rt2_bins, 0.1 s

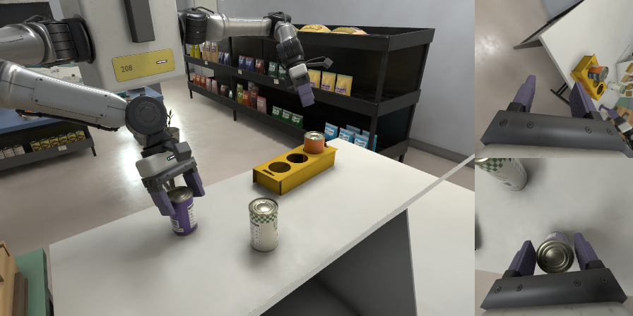R 565 -221 74, 42 3 -91, 9 -100 1, 66. L 471 341 120, 56 -19 -80, 45 -75 49, 60. Base. Camera 999 -463 411, -66 60 -46, 69 72 -6

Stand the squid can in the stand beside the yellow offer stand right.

0 128 128 128 128 128 128 180 128 128 128 128 128 128 94 128 128 128
